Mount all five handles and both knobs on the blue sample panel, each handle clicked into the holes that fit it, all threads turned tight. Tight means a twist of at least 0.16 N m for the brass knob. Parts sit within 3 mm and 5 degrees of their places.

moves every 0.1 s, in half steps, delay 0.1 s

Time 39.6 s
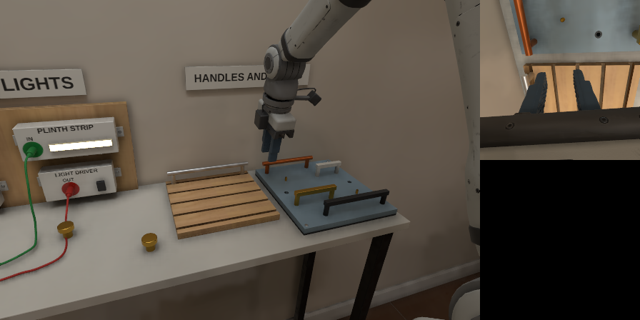C526 R516577419494598519532520407032e550471334

R414496544509500505500
R434498533507500504500
R457498521505500503500
R481498509
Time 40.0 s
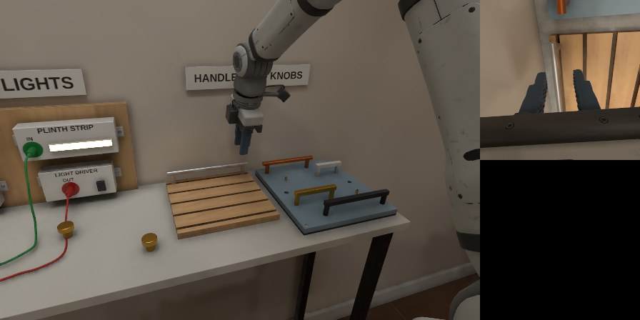C526 R500576427492597523531525408032e542476340

hold
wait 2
R502498501
R497500501
R481510496
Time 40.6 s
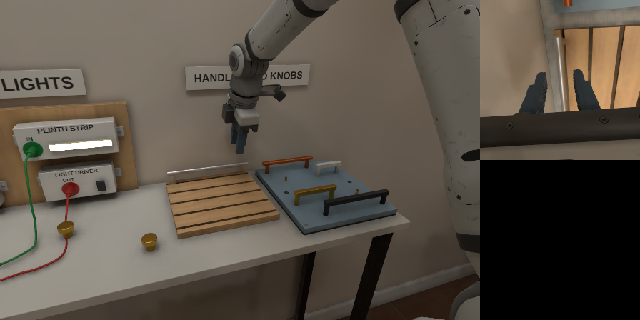C526 R499576428491597524531526409032e541477341

R461520491
R437532489
R425542486
R432550490
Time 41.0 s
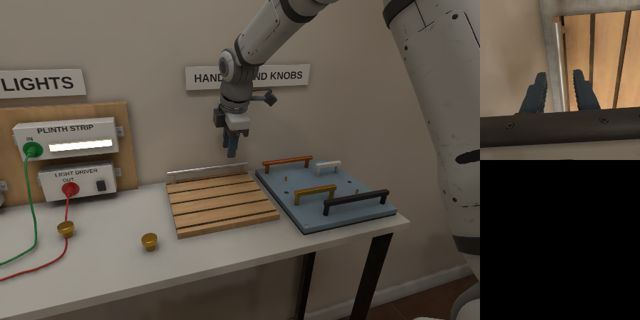C526 R491580427491597524531526409032e537479342

R451552497
R474546505
R489538507
R499522506
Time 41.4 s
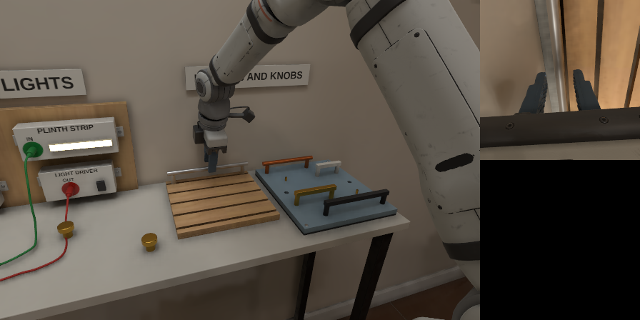C526 R480590426492597524531526409032e530485346

hold
R500500500
R500498500501500498468
R500500500
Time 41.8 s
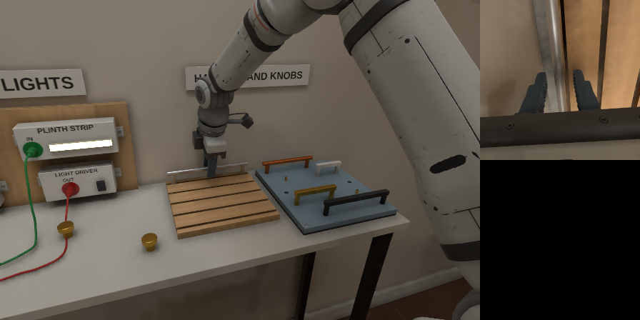C526 R480593426491597524531526409032e529486348

R500500500500500500500
hold
hold
hold
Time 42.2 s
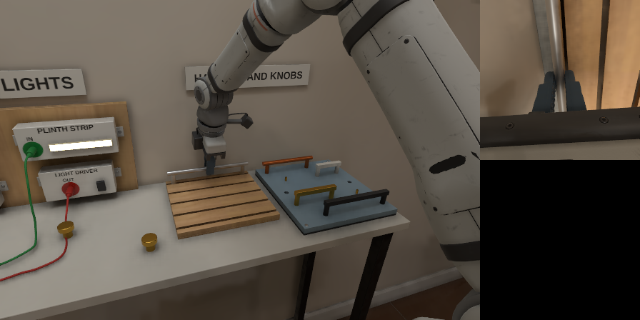C526 R480593427492597524531526409011e529486348

hold
hold
R501474498
R505446496
R521420492
